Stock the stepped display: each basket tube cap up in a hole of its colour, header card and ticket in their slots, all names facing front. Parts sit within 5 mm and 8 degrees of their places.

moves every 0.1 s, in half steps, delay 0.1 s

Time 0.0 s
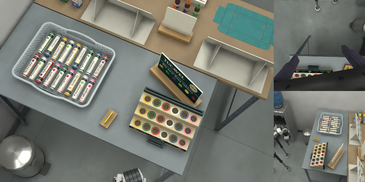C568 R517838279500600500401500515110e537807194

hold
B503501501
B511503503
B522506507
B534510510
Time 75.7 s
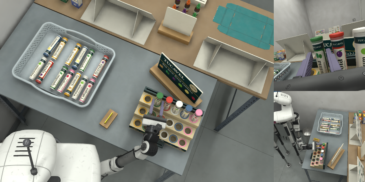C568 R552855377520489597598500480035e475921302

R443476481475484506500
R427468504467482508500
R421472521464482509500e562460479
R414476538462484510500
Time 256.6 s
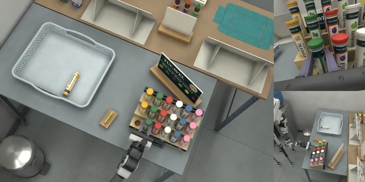C568 R543878358540516590591500460028e469925256

hold
R500500500498500499513
hold
R501500498500500500500
R501500498
hold
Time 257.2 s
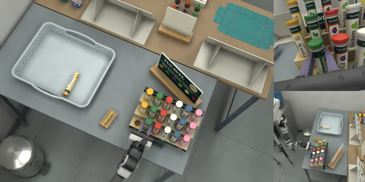C568 R543878358540516590592500460028e469925256

hold
R498500499
R495498488
R490496475
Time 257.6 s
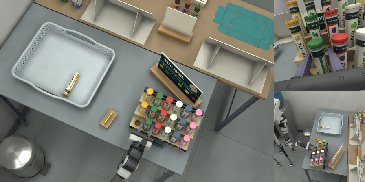C568 R542878358540516590591500460041e469925256

R483492458e472510493
R478486445499500502500
R487464440493500510500
R501444443486500520500
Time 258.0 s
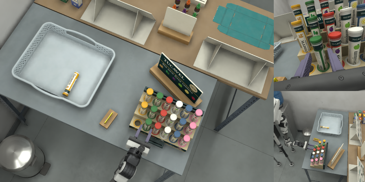C568 R539875349540517590591500459041e464927255

R510442453478502527500
R507454468475502532500
R502466483475506532500
R500474491475508532500
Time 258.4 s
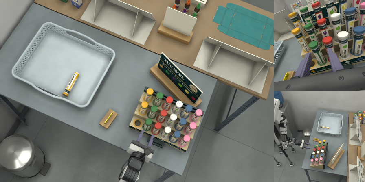C568 R540865340536537586589512457041e483916246

R498478499473510531500
R496480505473510531500
R493482510474512530500
R494484513472512529500e569412518
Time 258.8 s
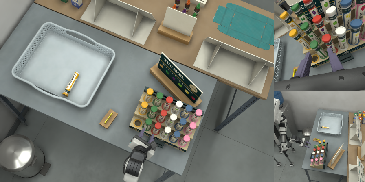C568 R539860340531559574582523448041e502900245

R493484514472514526500e568398511
R494486517472516526500e564386502
R493488519472518526500e555380500
R496488518472518524500e547378505
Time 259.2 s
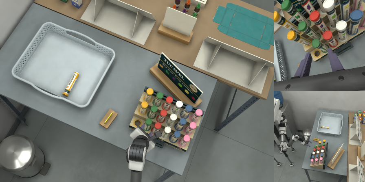C568 R538857343524578558571527435041e516880248

R497490519472520522500e537382511
R499490520472522522500e529380519
R501490521472524522500e521380526
R504492520472524520500e513386529
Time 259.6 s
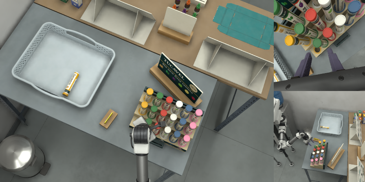C568 R538854347518591538556523420041e524856250

R504494520473524518500
R506496519476526517500e498396537
R508500520476528517500e491396536
R512498517477532515500e487404540
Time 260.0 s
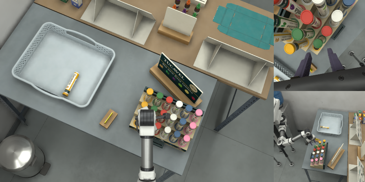C568 R539854351510598518538513408041e525835257

R511508519480530514500e487434549
R514520518482530514500e489456546
R512536512487522509500e495488533
R506542505492514507500e500508518
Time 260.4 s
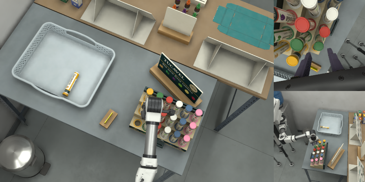C568 R541856355502600503516502401041e523819266

R504532502496506503500
hold
hold
R498500499
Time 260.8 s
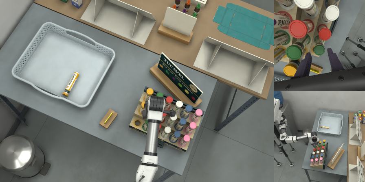C568 R542861355500600500512500401041e523821269

R500502500
R497514501
R497526501
R497530501
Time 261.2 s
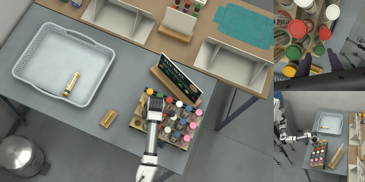C568 R541863355500600500512500401041e523821269

R500526500
R500522500
R500520500
R500512500
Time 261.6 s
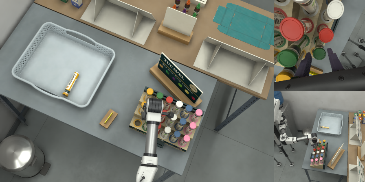C568 R541868356500600500512500401041e524824268

hold
hold
hold
hold
R500500500500500500460
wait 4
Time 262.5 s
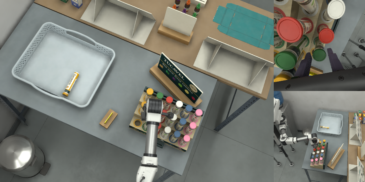C568 R541869356500600500512500401041e524824268

hold
hold
hold
R500500500500520500500
R500500500500558500500
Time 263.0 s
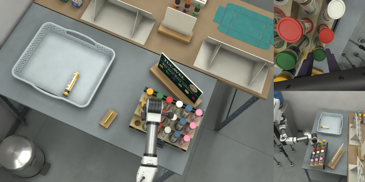C568 R541869356500600500512500401032e524824268

R500500500500588500500
R500502500500600500500
R500502500500600500500
R500502500500600500500
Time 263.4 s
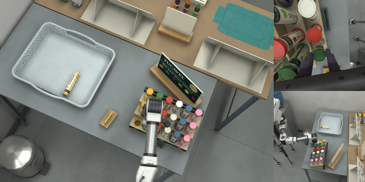C568 R541869356500600500453500412032e523822268

R500502500500600500500e499494497
R500502500500600500500
R500502500500580500500
R500502500500542500500
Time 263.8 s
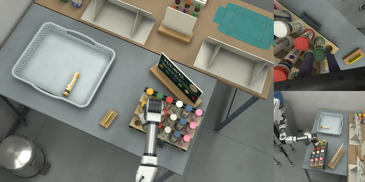C568 R541869356500600500407500462032e523820267

hold
hold
R500502500500500500510
hold
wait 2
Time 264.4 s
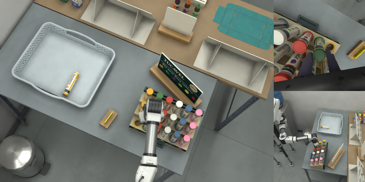C568 R541869356500600500404500473032e523820267

hold
hold
R500500500
hold
